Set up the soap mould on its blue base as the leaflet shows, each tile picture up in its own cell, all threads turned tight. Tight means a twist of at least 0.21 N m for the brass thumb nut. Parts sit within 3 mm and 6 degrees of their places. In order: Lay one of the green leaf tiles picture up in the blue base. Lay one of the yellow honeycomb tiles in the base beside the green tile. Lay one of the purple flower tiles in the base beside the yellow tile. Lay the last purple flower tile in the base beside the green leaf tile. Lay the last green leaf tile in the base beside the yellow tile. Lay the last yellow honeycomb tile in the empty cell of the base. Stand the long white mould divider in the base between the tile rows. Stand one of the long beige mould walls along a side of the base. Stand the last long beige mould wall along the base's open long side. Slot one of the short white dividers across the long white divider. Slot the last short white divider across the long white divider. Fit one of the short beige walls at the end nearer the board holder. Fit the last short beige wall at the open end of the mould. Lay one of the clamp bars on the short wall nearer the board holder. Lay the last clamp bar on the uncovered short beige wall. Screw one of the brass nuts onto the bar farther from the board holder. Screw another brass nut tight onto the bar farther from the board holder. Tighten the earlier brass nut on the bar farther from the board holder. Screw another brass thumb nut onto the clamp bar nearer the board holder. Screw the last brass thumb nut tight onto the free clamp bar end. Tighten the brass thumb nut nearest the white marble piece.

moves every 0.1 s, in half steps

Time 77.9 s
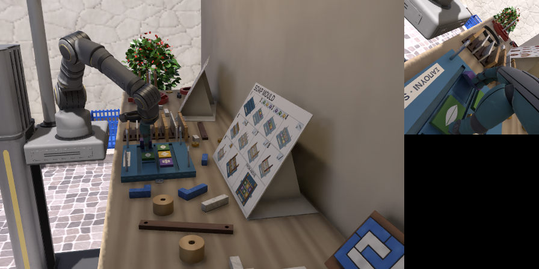C518 R452605541501600503485497599073t513503604i519589602m504590603e399527551

R503518514i499505499m499507501
R503516512i499503500m499504502
R503512512i499503500m499503502
Ri499503499m499503501
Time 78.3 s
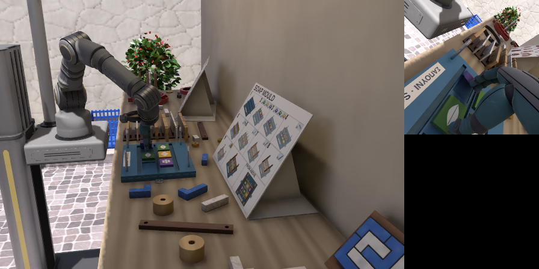C518 R452606541501600502484498599066t513504605i518582605m504583606e399527551

Ri499503499m499503501
Ri499502499m499503500
Ri500502499m499503500
Ri500501499m499503499
